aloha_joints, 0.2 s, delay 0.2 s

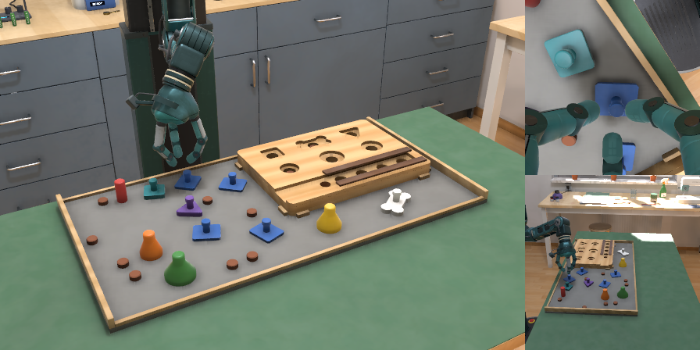R joints 5 -8 125 -31 -91 -133, 349 -79 81, 0 1 -100, -50 86 1, 27, tips 0 -22 152, 19 11 153, -18 11 152. Torso joints 756. Base. Camera 1495 -284 699, -82 28 -50, 33 94 -2
[0.087, -0.147, 2.178, -0.543, -1.581, -2.317, 0.18, 0.000, -0.022, 0.152, 0.019, 0.011, 0.153, -0.018, 0.011, 0.152, 0.756, 0.000, 0.000, 0.000]

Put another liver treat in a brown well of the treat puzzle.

[0.435, -0.013, 2.055, -0.463, -1.502, -2.476, 0.18, 0.000, -0.022, 0.152, 0.019, 0.011, 0.153, -0.019, 0.011, 0.152, 0.756, 0.000, 0.000, 0.000]
